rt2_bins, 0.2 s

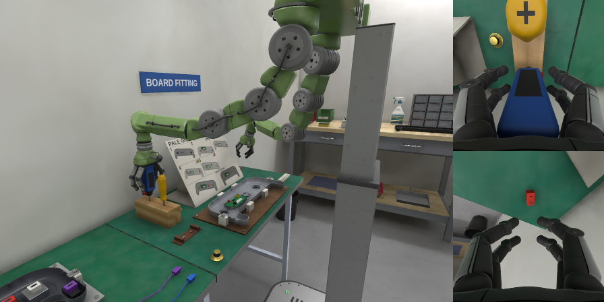R 567 -430 101, 38 -18 -91, 77 61 20, 29, tips 18 -23 147, 18 22 147, -18 22 147, -18 -22 147. L 615 297 140, 0 0 -100, 5 100 0, 65, tips 19 40 146, 18 -41 146, -18 -40 146, -18 43 146. Base. Camera -146 925 519, 51 -82 -25, -85 -52 -1

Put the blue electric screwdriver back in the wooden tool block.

0 128 128 128 128 128 128 196 128 128 128 128 128 128 128 128 128 128 128 128 128 128 144 128 128 128 122 128 128 128 128 128 128 128 128 128 128 127 128 128 128 128
